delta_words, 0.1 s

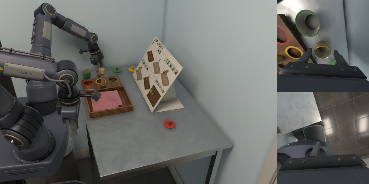R -210 629 692, 0 100 0, 9 0 -100, 22. L -234 854 1518, 20 98 -3, 12 0 99, 76. Base. Camera 900, 1 56 83, 100 -2 0

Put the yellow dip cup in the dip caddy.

R right 0 tipaway 0 L down 6 near 1 tipaway 0 B500500500
